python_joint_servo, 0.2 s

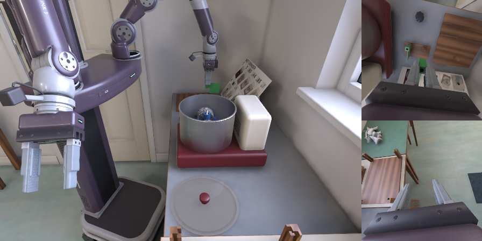R joints 36 -19 59 115 -128 25 -29, 311 -462 350, 30 -64 -71, -90 -44 0, 56. L joints 33 42 11 104 -1 24 -13, 387 404 219, -1 0 -100, -34 94 0, 17. Torso joints 774. Base. Camera 613 -611 628, -30 79 -53, 94 34 -2
right.servo_j([0.629, -0.329, 1.030, 2.000, -2.229, 0.435, -0.504])
right.gripper.move(0.056)
left.servo_j([0.579, 0.728, 0.186, 1.817, -0.014, 0.420, -0.224])
left.gripper.move(0.017)
torso.move(0.774)
base.move(0.000, 0.000, 0.000)

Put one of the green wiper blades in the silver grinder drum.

right.servo_j([0.630, -0.330, 1.030, 2.000, -2.230, 0.433, -0.504])
left.servo_j([0.525, 0.608, 0.152, 1.868, 0.001, 0.528, -0.184])
left.gripper.move(0.000)
